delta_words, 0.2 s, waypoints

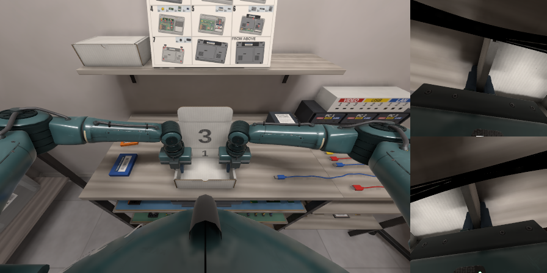R 105 498 307, 0 100 0, 100 0 0, 9. L -105 497 304, 0 100 0, 100 0 0, 9. Base. Head 0 45. Camera 1314, 0 71 71, 100 0 0

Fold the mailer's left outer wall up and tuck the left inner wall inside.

R right 4 down 1 away 41 close 9 L right 5 down 2 away 40 tipaway 0 close 9 E500500
